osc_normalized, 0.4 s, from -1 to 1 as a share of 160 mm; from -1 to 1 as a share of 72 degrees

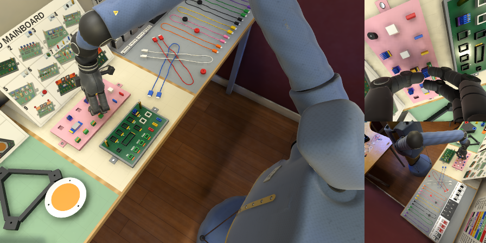R 784 61 795, -3 21 -98, -93 36 11, 2, tips 0 -14 159, 15 14 161, -15 6 158. Base. Camera 233 352 1618, 27 -44 -85, -83 -56 3

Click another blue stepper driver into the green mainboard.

[-0.508, -0.213, -0.007, 0.002, 0.000, -0.002, 1.00, 0.000, 0.000, 0.000, 0.000, 0.000, 0.000, 0.000, 0.000, 0.000, 0.000, 0.000, 0.000]
